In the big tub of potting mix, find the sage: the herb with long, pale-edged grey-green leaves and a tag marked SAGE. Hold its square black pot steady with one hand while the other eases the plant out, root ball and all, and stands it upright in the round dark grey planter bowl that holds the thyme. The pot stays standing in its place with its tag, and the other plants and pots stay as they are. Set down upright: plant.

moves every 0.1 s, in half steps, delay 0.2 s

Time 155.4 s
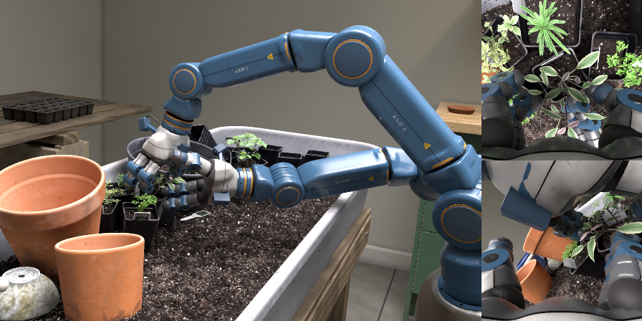C514 R473579514402494479483578560114t500428615i516568619m485571617e602572528 L461584526469595506553512584058t500537609i515447618m485466611e549514499

Ri494511494 Lt500485491i500525496m500512494
Lt500486492i500521495m500512495
Lt500490495i500514494m500510496
Ri494511494 Li500508494m500507498
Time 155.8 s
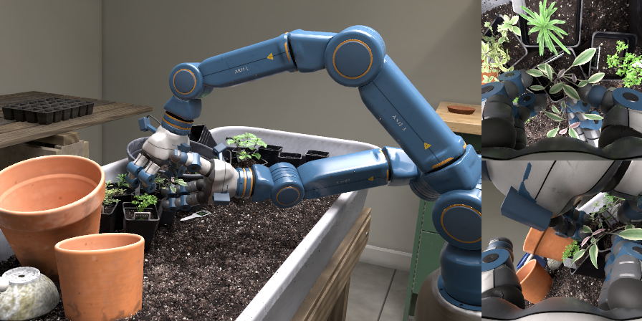C514 R473579514402494479483578560114t500428615i516568618m485571617e602572528 L461584526469595506553512584038t500527605i515461617m485473608e549514499

L500500500t500498501i500507491m500503500
Lt500502504i500503494m500499502
Lt500499504i499499497m500503502
Lt500501504i499494501m500501503
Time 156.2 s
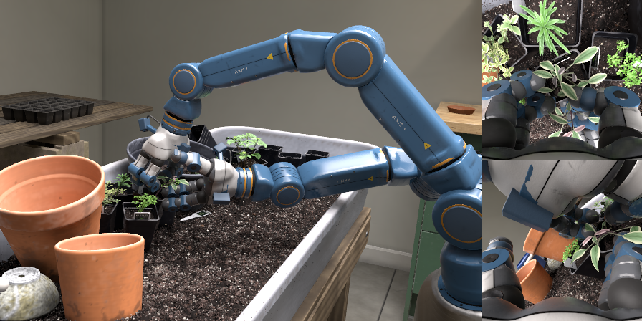C514 R473579514402494479483578560114t500428615i515571617m485571617e602572528 L461584526469595506553512584018t500518601i516474610m485482605e549514499

Ri494509495 Lt500502504i500493502m500500503
Lt500502503i500496502
Ri495509494 Lm500500501
Ri495509494
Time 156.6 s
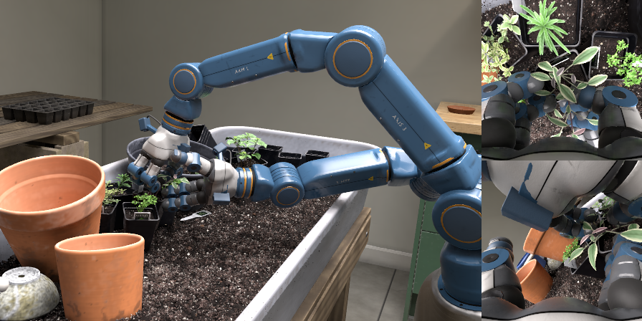C514 R473579514402494479483578560114t500428615i515571618m485571617e602572528 L461584526469595506553512584020t500519606i515471608m485482608e549514499

Lt500499500
hold
R499510498498500496500i496509493
R499508498497500495500i496509492m501499500
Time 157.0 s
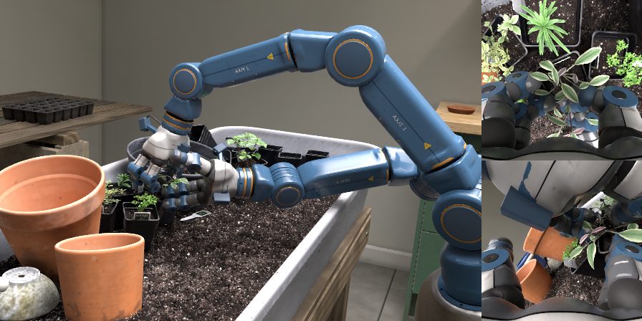C514 R473579514402495479483578560114t500428615i515570618m484571617e602572528 L461584526469595506553512584022t500520607i515469610m485482609e549514499

R496508497496500493500
R496508497497498490500
R496506497498498492500
R497506499498500492500m501499501
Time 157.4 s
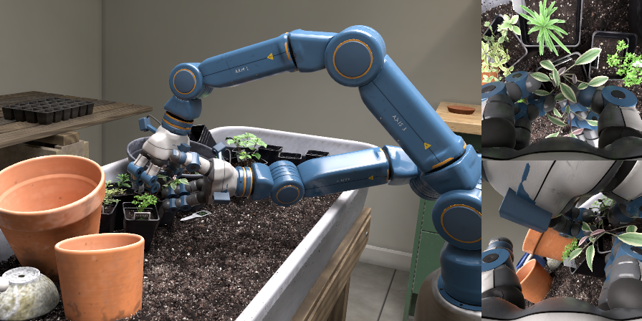C514 R472579514402497479485579560114t500428615i515570617m484571617e602572528 L461584526469595506553512584022t500519607i515469610m485482609e549514499

R498506501i496509495 Lt500501500
Ri497509496
Ri497508497
hold
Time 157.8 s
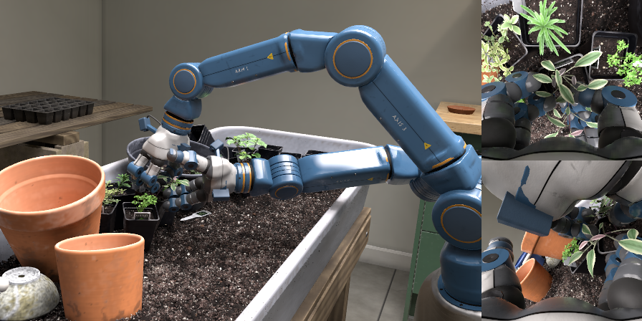C514 R472578514402501479488579560114t500428615i514571615m485571617e602572526 L461584526469595506553512584022t500520607i515469610m485482609e549514499

Ri498507498m501499501
hold
hold
hold
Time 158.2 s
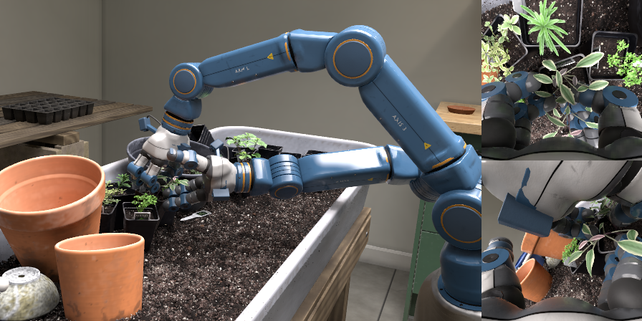C514 R472578514402501479488579560114t500428615i514572616m485571618e602572526 L461584526469595506553512584023t500520607i515469610m485482609e549514499

Ri497505497
Ri497504497m502500499
Ri497504498
R502504499498500501500i497504498
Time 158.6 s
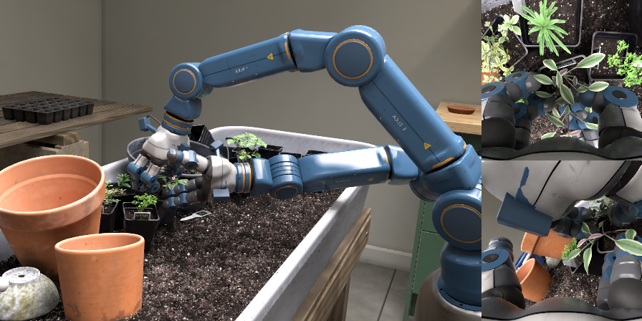C514 R472578514402501479488579560114t500428615i515573616m485570618e602572526 L461584526469595506553512584023t500521607i515469610m485482609e549514499

R502500499 Lt500501500i500499500m500499500
R502500499498500501500i497503498m501500499 Lt500502500i500498500m500498500
R503498501 Lt500503500i500497500m500497500
R503498501 Lt500504500i500496501m500496500
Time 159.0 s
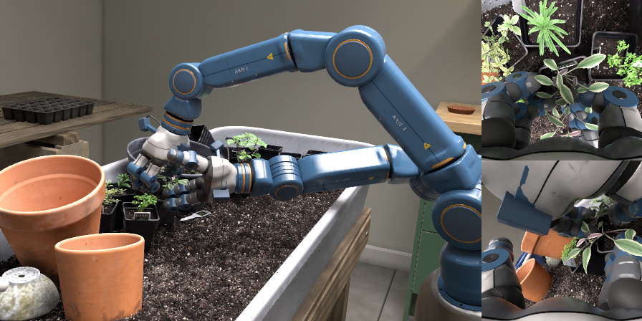C514 R472579514402501479488580559114t500428615i515573617m485570617e602571527 L461584526469595506553512584023t500521607i515468610m485482609e549514499

R504498498499500503500i498502499m501500500 Lt500514500i500491504m500487500
R504498498 Lt500521502i500489506m500482503
R504498498505498502500i499501499m501500501 Lt500528505i500484506m500481506
R504500495513498502500i499500500 Lt500530505i500483504m500482507
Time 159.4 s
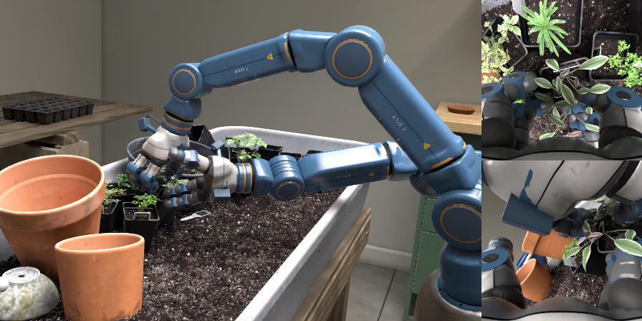C514 R472578514402500479487580559114t500428615i514573616m485571616e602569529 L461584526469595506553512584033t500526608i515464611m485477609e549514499

R505506493519496501500i500499500m500499501 Lt500516505i500489502
R507510492526496502500 Lt500502503i500496500m500491503
R507512492530494502500m499499500 Lt500494502i500501500
R506512490535494501500i501499500 Li500503500
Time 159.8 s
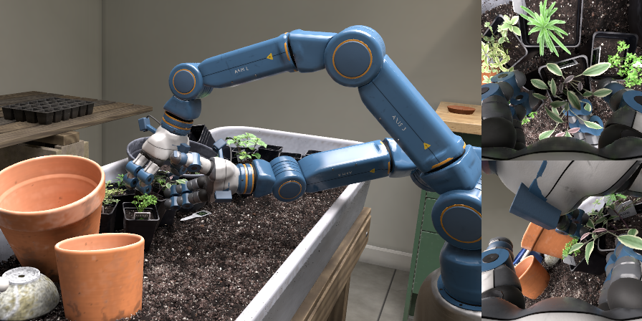C514 R473579513403500477485574566114t500428615i513573616m486571617e603567530 L461584526469595506553512584081t500556614i515447617m485457616e549514499

R504516491537494500500i501499501m499500500 Li500504500
R505518493537494500500i501499501 Li500504500
R504518495534494500500
R504518495532494501500 Li500502500
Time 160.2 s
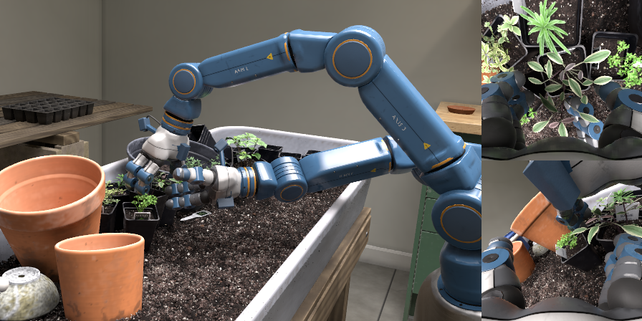C514 R474582511404506474481555582114t500428615i514571617m485570617e603565530 L461584526469595506553512584078t500551616i515449617m485453617e549514499

R503516496525496500500
R502508499516498500500
R502504499
R502500499502500499500
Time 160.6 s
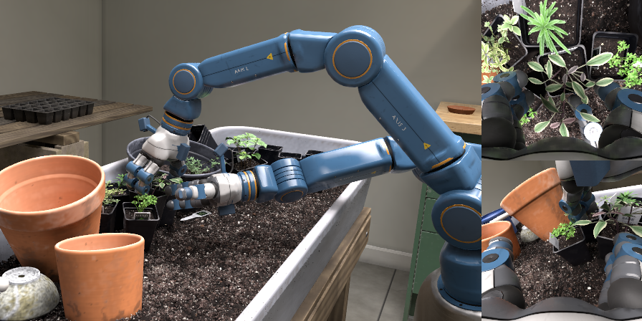C514 R475586511405512472477534591114t500428615i515571617m485571617e603565529 L461584526469595506553512584076t500550616i515451617m485453617e549514499

hold
R500498500
hold
Lm500499500
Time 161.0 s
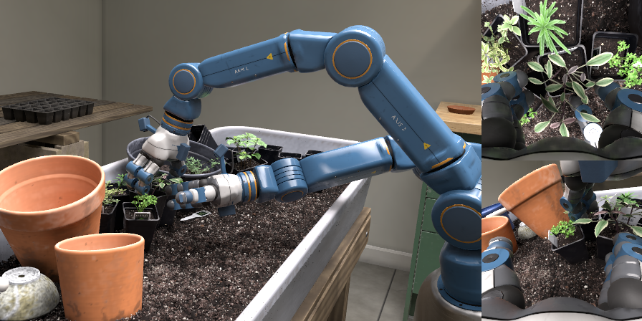C514 R475586511405513472477531592114t500428615i515571617m485571617e603564529 L461584526469595506553512584076t500550616i515451617m485453617e549514499

L504500498t500506500i500494500m500493500
L511500494t500511500i500489500m500488500
L513494495t500515500i500484500m500485500
L511486496t500515500i500485500m499485500
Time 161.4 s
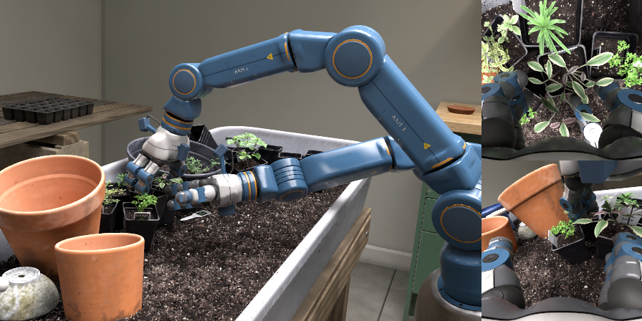C514 R475586511405513472477531592114t500428615i515571617m485571617e603564529 L461584526469595506553512584078t500551616i515451617m485451617e549514499

L510474497502500499500t500510500
L510462497502496499500
L510458497505488497500m500498500
L506462499509480495500
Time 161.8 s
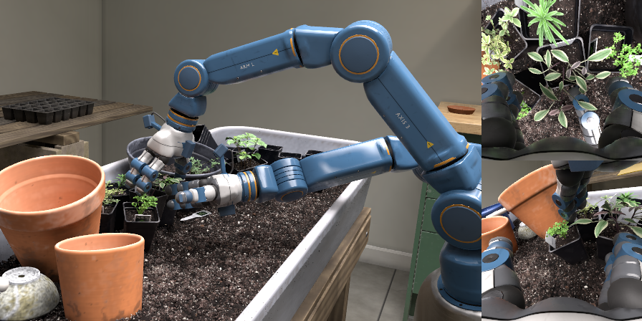C514 R475586511405513472477531592114t500428615i515571617m485571617e603564529 L464581525469595507553511584111t500567616i515434618m485434618e552512497

L500472500511474496500
L498486501513470495500
R502502504503500501500 L496494502514468492500
R503504510504500500500 L494496501514468492500
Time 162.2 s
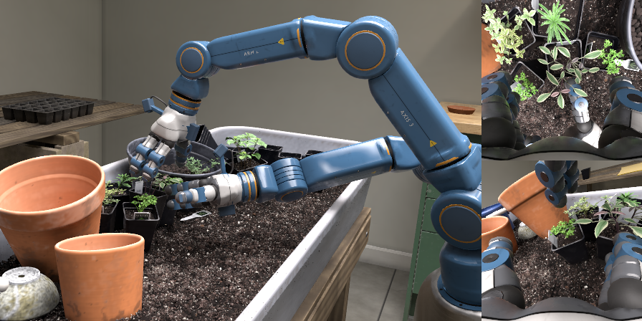C514 R475586511405513472477531592114t500428615i515571617m485571617e603564529 L465573525471595508541505591114t500569616i515432617m485432617e553510496

R504504516504502500500 L494496501515468494500
R506504515506502499500 L496496500515466494500
R505504513 L496496500515466494500
R502504512504502498500 L497496499515468494500
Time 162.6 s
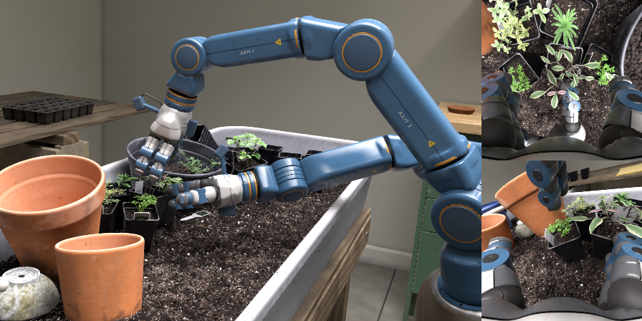C514 R476587513405513473478528593114t500428615i515571617m485571617e603563530 L464572526473596512518493598114t500569616i515432617m485432618e552511497

R500502513 L498498496515468494500
R498500513 L500498496515468494500
R498500508 L500498496514468492500
L500498496514468492500
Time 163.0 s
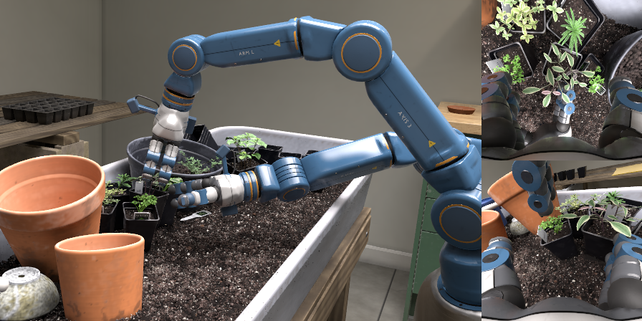C514 R476588516405515475479526594114t500428615i515571617m485571617e604562532 L463571525474595516491481598114t500569616i515432617m485432618e552512497

R500500500 L500500496513468495500
L500500496513470495500
L499506498511476496500
L496514502509482495500
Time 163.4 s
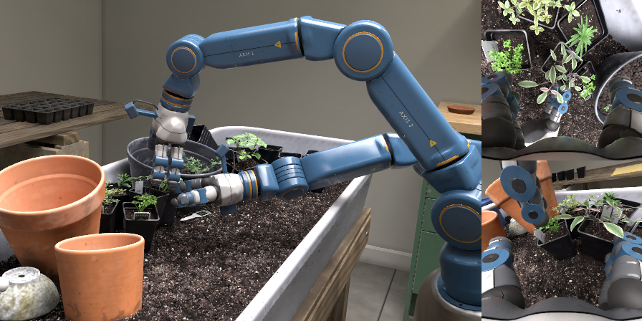C514 R476588517405515475479526594114t500428615i515571617m485571617e603563532 L463571524474594520466472590114t500569616i515432617m485432618e552511496

L494524506505490497500
L492530507
L492528507
L494522506
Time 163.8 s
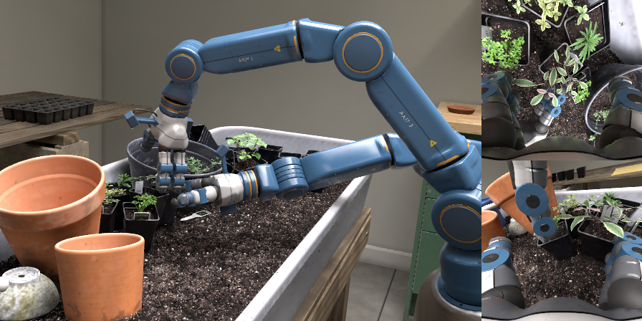C514 R476588517405515475479526594114t500428615i515571617m485571617e603563532 L462575525474594523453467582114t500569616i515432617m485432618e551512497

L495516503
L496512502
L498508501i501501500
hold
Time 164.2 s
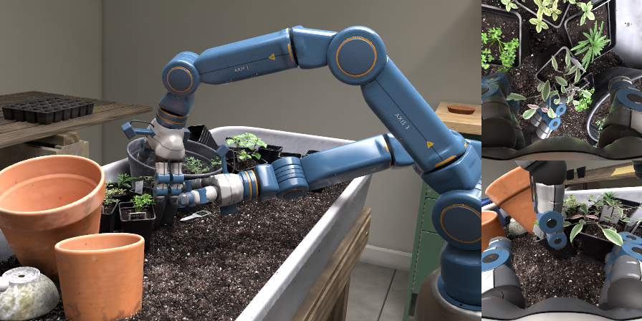C514 R476588517405515475479526594114t500428615i515571617m485571617e603563532 L460580526474594523453467582114t500569616i515432617m485432618e549514498

L500500500
hold
hold
hold
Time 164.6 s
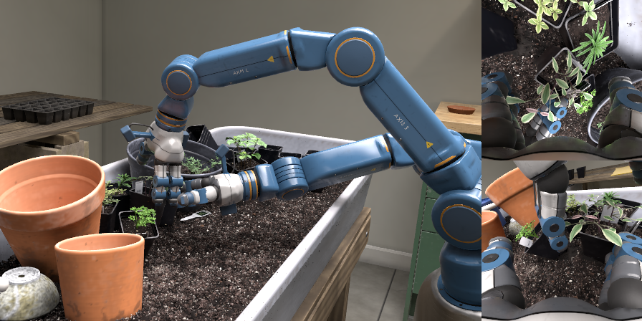C514 R476588517405515475479526594114t500428615i515571617m485571617e603563532 L460581526474594523453467582114t500569616i516433617m485432618e549514498

hold
R498502501499502498500 L500500500500498500500t500497500i500503500m500503500
R496504505501502497500 Lt500492500i500508500m500508500
R496504502501500497500 L499500503t500488500i499512500m500512500
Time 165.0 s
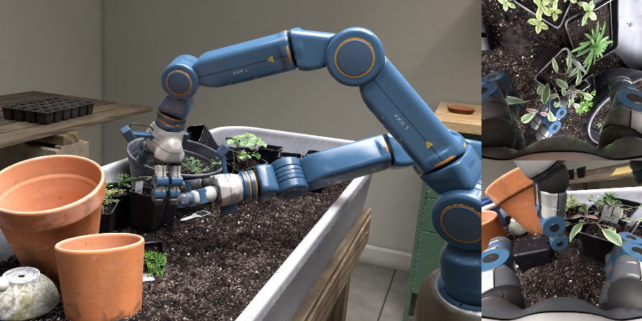C514 R476588517405515475479526594114t500428615i515571617m485571617e603563532 L460581526474594523453467582114t500569616i516433617m485432618e549514498

R499504498 Lt500489500i499511500m500511500
R499504498499500498500 L499500503t500489500i499511500m500511500
L499500503t500489499i499512499m500511499
R499502498501500497500 L499502503t500489498i499512498m501511498
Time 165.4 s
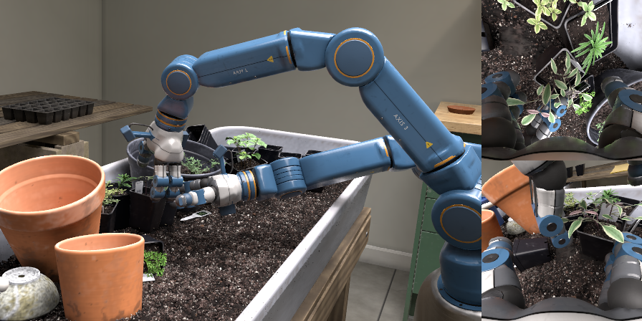C514 R475589517405517475480526594114t500428615i515571617m485571617e603565531 L460581526474594522453467582093t500559616i516443618m484443618e549515499

L499502503t500489495i499512495m501512495
R502502499i499499500 L499500503t500488493i499512493m501513493
L499500503t500497500i500502500m500503500
L499500503500498500500t500491498i500506499m500507499
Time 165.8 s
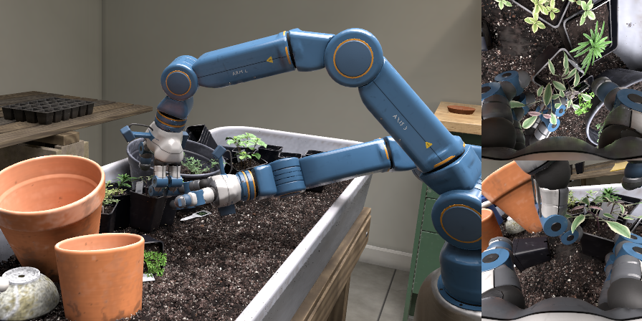C514 R475589517405518476481526595114t500428615i516571617m485571617e603565530 L460581527474594522453467582068t500546614i516456616m484455616e548515499

L499500503t500486495i499511497m500512497
Ri498498501 L499500503t500482491i499516494m501516494
L499500503t500487493i499512495
L499500503t500503500i499500499m501501499
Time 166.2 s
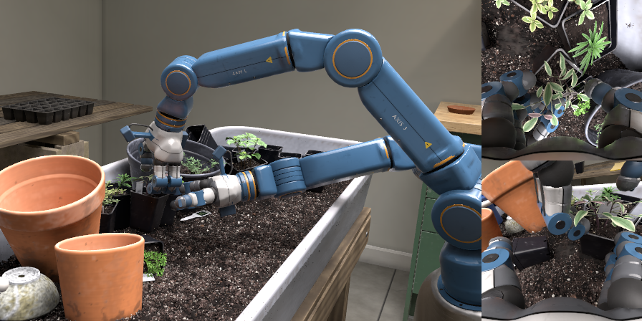C514 R475590517405518476481526595114t500428615i516571617m485571617e603565530 L460581528474594522452467581049t500535611i516464613m484464613e548515499

L499502503t500512503i499491501m501492500
Ri498498501 L497502504501498502500t500512503i499489501m502490500
L497502504i498490500m502491500
Ri497498501 Li498493500m502493500
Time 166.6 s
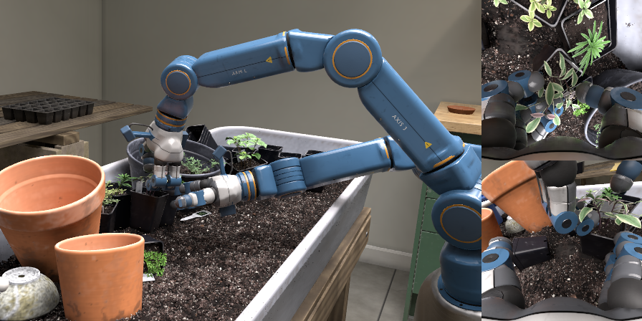C514 R475589517405518476481526595114t500428615i516571617m485571617e603565530 L460581528474594522452467581037t500530607i516470609m484470610e548515500

L499500503i498495500
L499500503
Li498499500m502499500
Li498501500m502501500
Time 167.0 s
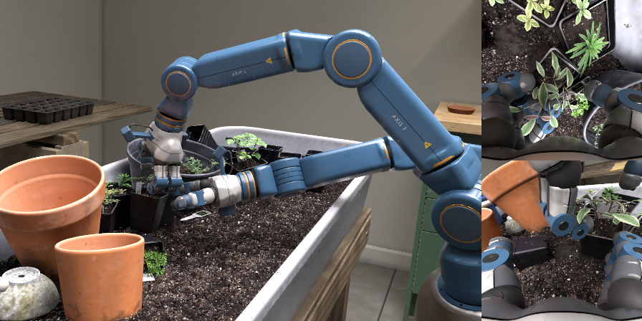C514 R475589517405518476481526595114t500428615i515570618m485571617e603565530 L459581529473594522452467581053t500537608i516461610m484461610e548515500

L500500500i498502501m502502501
Li498503501m501503501
hold
Ri498500500 Li498503500m501503500
Li498503500m501503500
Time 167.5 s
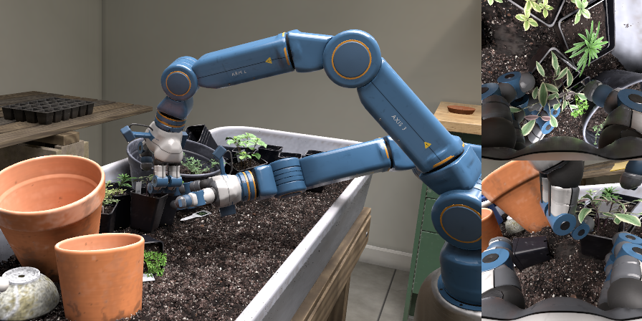C514 R475589517405518476481526595114t500428615i515570618m485571617e603565530 L459581529473594522452467581053t500537608i515462610m485462610e548515500

R500498500498500501500i499500500 Li498503500
R502494499495500503500 Lm502503500
R502492495496500505500
R498492492497498504500
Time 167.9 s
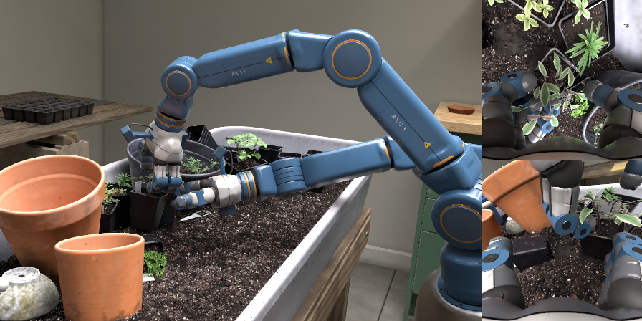C514 R475589517405518476481527594114t500428615i514570618m485571617e603565530 L459581529473594522452467581051t500537608i515464611m485464610e548515500

R496496493500498500500i501500500 Li498502499
R496502493501498497500
R497506495i502498501 Lm501501499
R498508496498500496500 Li498501500
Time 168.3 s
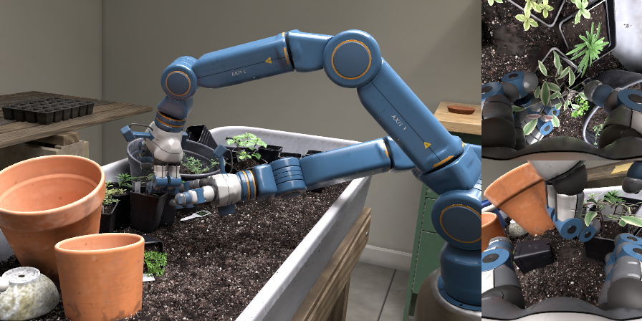C514 R475588516405516475480528594114t500428615i514573616m485570617e603565530 L459581529473594522452467581050t500537608i515465610m485465610e548515500

R499506498498500496500i500496502 Li498500500m501500499
Ri499495502
Ri499494503
Ri498494503 Lm501499500
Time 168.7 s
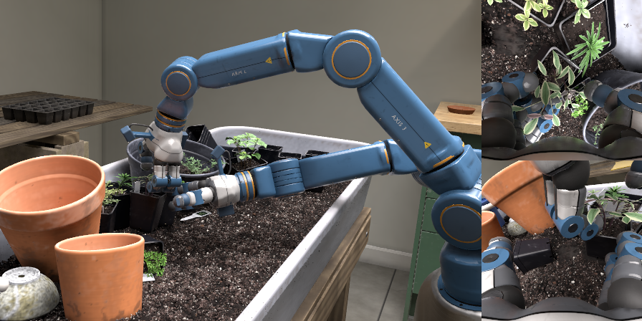C514 R474589516405518475481529594114t500428615i517573616m485570617e603567528 L459581529473594522452467581049t500537608i515465610m485466610e548515500

Li498500500
R502502499500498500500i498494503
R502498499502498504500i497494503 Li498500500m501499501
R502494499504498507500i497494503
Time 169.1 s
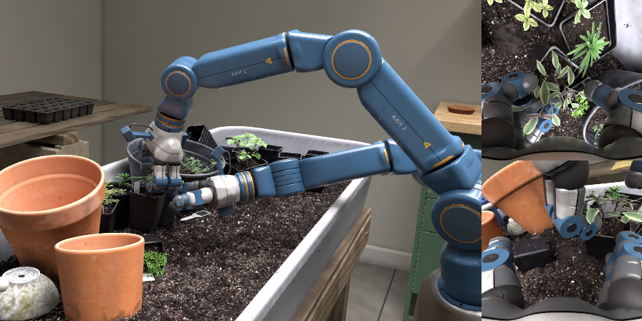C514 R474589516405518475481528594114t500428615i517572617m485570617e603567528 L459581529473594522452467581050t500537608i515465610m485465609e548515500

R500494500 Li498500500
R498496501i499493502
R496502497500498500500i500494502
R498506496499498498500i501494502
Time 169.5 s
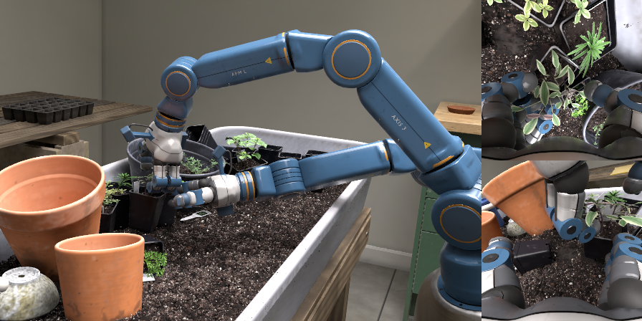C514 R474588516404516475480526594114t500428615i513571618m485570617e603567530 L459581529473594522452467581050t500537608i515464610m485464610e548515500

R500508496500498496500i501494502
R500508496500498496500 Lm502500500
hold
hold
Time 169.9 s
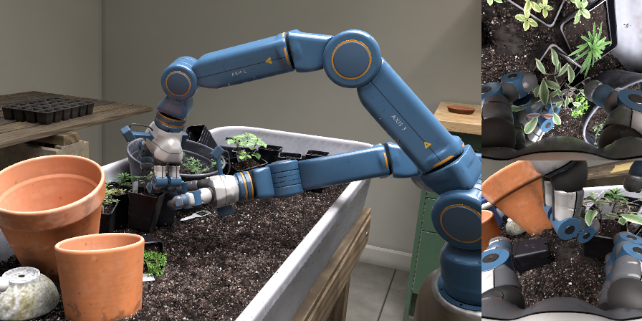C514 R474589516405518476481526595114t500428615i515571617m485570617e602569528 L459581529473594522452467581050t500537608i515464610m485464610e548515500

R501504497 L496502500500502500500
Ri498493503 L490502499500506500500
L486504496500506500500
L486504496500506500500m501501499
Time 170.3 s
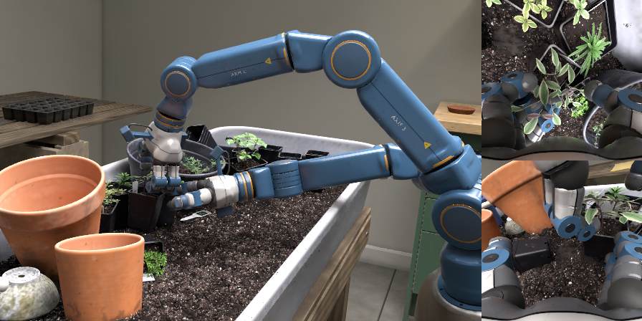C514 R474589516405518476481526595114t500428615i516571617m485570617e602570527 L459581529473594522453467582051t500537608i515464610m485464610e548516500

Ri498495502 L491504500
Ri500502499
Ri501504498 Li498500501
Ri501505498
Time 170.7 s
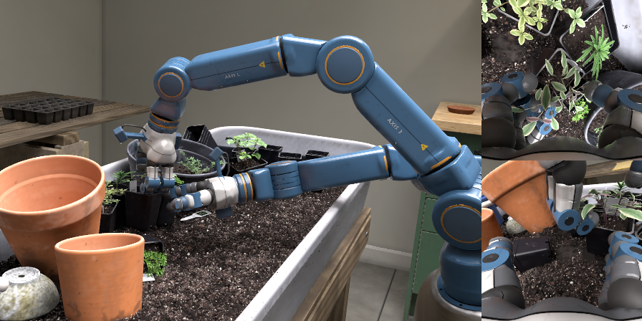C514 R474590516405518475480527594114t500428615i514565619m485570617e602570527 L456582529474594523456467583050t500537608i515465610m485464610e545518500

L499500498499500498500
L496500497494498494500
L493502495491496487500m502500501
L489504492487494484500
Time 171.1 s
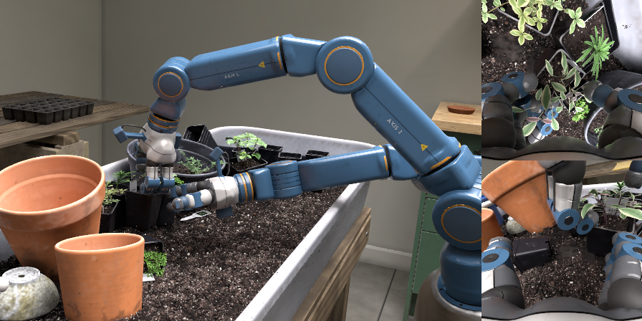C514 R474590516405518475480527594114t500428615i515570618m485570617e602570527 L456582528475594522455468584050t500537608i515464611m485465610e545518501

L491504491487494484500i498500499
L495502496492496490500
hold
hold
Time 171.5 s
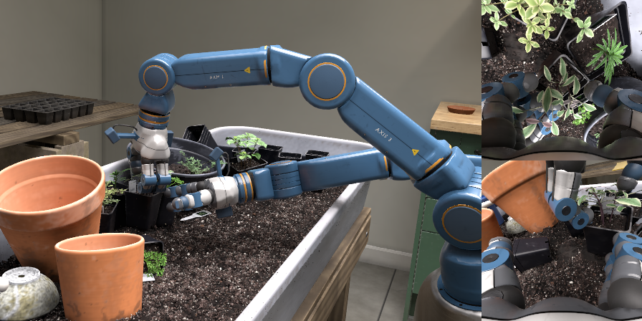C514 R474590516405518475480527594114t500428615i515570617m485570617e602570527 L454583527485598513449481584050t500537608i515465610m485464610e539527505

L503500501502506499500t500497500i499502499m501502499
L502498504506512499500t500495500i500505500m500505499
L503498505508514498500
L504498507508514498500t500495500i500505500
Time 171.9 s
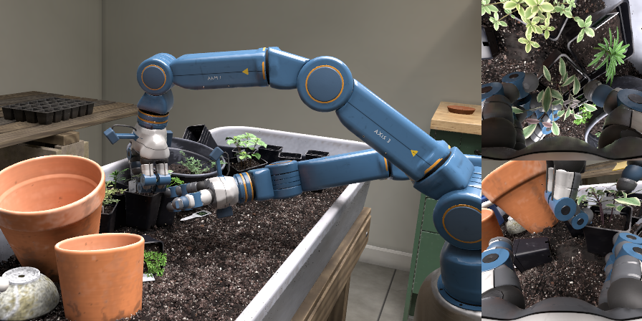C514 R474590516405518475480527594114t500428615i515570617m485570617e602570527 L455583527486598514451481585048t500536608i515466610m485465610e538528505

L506502511508514498500t500499499i500501499m501501499
L506504511507514501500t500497499i499502499m501502499
L504502507504508500500i499502499
L501502502t500497499m501503499
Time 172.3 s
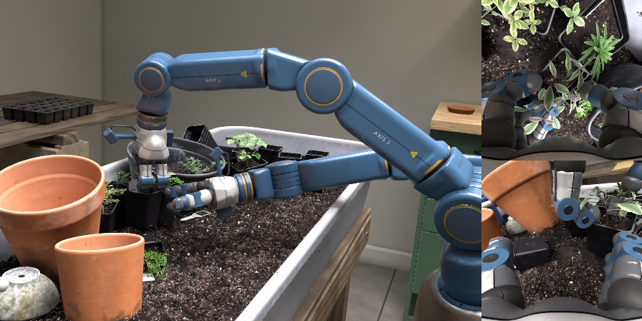C514 R474590516405518475480527594114t500428615i515570617m485570617e602570527 L456583529489597521460476589040t500532608i516469609m484468609e538528503

Li499502500
Lt500498499i499502500
Lm501502500
Li499502499
